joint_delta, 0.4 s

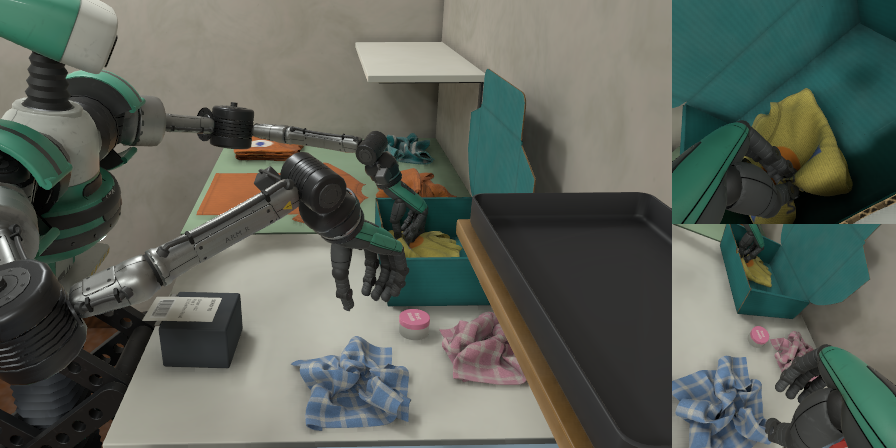R joints 80 64 -56 99 94 -72 -15, 550 -251 985, -1 0 -100, 69 72 0, 30, tips 15 24 124, 21 69 126, 4 69 125, -13 70 121, -27 72 110. L joints 84 39 -76 66 63 -63 30, 679 249 835, -15 -1 -99, -99 -1 15, 0, tips 15 -36 125, 22 -52 126, 6 -51 125, -13 -47 121, -28 -49 109. Torso joints 206. Base. Camera 502 -1009 1418, 2 92 -40, 100 -2 0

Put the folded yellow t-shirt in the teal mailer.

R500500500499500500500501t500500500i500500500m500500500r500500500l500500500 L499488501478510493487500t506459478i496525488m499511493l500500500 B500500500
